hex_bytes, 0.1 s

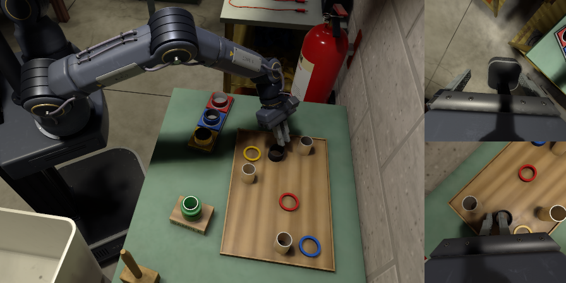R 209 795 597, 32 86 -39, -77 0 -64, 13. L -227 627 1044, 0 100 0, 43 0 -90, 110. Base. Camera 870, 0 80 60, 100 1 0

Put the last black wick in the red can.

7FA7FD813800800800E0B800800800800800800000800800800
